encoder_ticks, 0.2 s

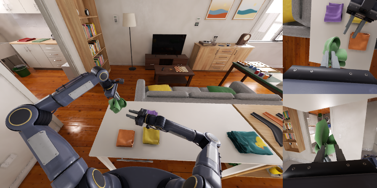R joints 42 99 77 114 57 -17 12, 466 114 1044, 33 94 -7, -94 33 -2, 30. L joints 42 47 85 86 -60 85 -50, 526 195 1137, 21 -21 -96, -98 -3 -21, 7. Torso joints 574. Base. Camera 58 5 1595, 75 4 -66, 5 -100 0
2522,3180,2928,3350,2700,1859,2185,30,2530,2578,3012,3028,1362,3012,1482,7,574,0,0,2048

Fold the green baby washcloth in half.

2548,3338,2989,3402,2489,1723,2268,30,2529,2577,3012,3027,1363,3013,1482,8,573,0,0,2048
